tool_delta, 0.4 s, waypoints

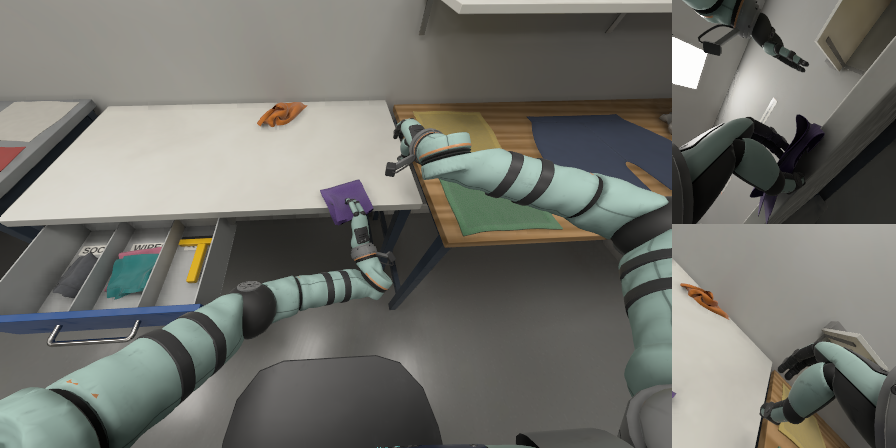R 158 343 468, -3 87 50, -5 -50 86, 44, tips 12 11 104, 18 67 106, 3 67 105. L 45 490 388, -30 31 90, 9 95 -30, 30, tips 13 -18 104, 18 -61 106, 4 -61 105. Base. Head -3 45. Camera 1310, 1 82 57, 100 -1 0

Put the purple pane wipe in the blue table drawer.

R500500500500500500501t500500500i500500500m500500500 L500500498500500500490t500494500i500504499m500504499 B500500500
